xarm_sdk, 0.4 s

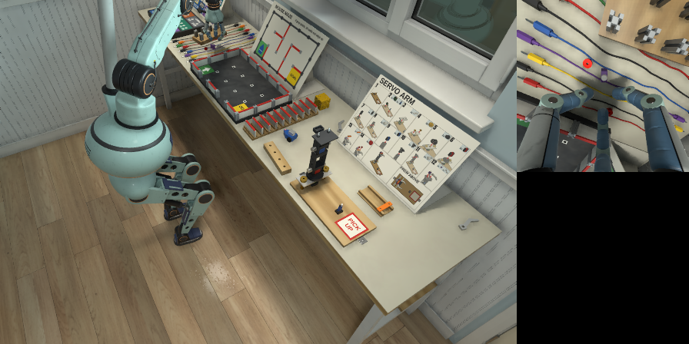R 446 478 823, -2 1 -100, 100 8 -2, 32, tips 0 -24 147, 21 12 146, -21 12 146. Base. Camera -124 -1177 1734, 30 59 -75, 90 -43 2
arm.set_servo_cartesian([445.5, 478.3, 823.3, -178.9, -0.9, 94.4])
arm.set_gripper_position(193)
arm.move_thumb(0.0, -24.3, 146.6)
arm.move_index(21.0, 12.2, 146.2)
arm.move_middle(-20.6, 12.1, 146.5)
base.move(0.0, 0.0, 0.0)

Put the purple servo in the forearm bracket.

arm.set_servo_cartesian([438.8, 495.2, 808.7, -180.0, -1.1, 96.4])
base.move(-0.1, -0.1, 0.0)
